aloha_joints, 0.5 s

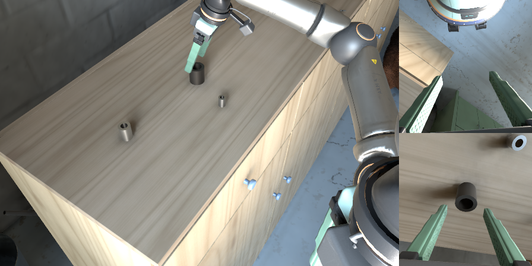R joints 32 111 -19 72 -81 90 -170, 309 -686 66, 27 -21 -94, 59 81 -1, 62. L joints 153 -2 -96 56 150 -115 70, 283 -30 254, 0 0 -100, 0 100 0, 80. Torso joints 358. Camera 417 49 596, -10 -67 -73, -98 18 -3
[2.668, -0.038, -1.677, 0.983, 2.622, -2.009, 1.214, 1.00, 0.563, 1.944, -0.329, 1.260, -1.411, 1.568, -2.959, 0.77, 0.358]

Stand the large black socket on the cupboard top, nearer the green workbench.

[2.668, -0.038, -1.677, 0.984, 2.621, -2.009, 1.214, 1.00, 0.710, 1.940, -0.561, 1.356, -1.413, 1.461, -2.925, 0.77, 0.358]
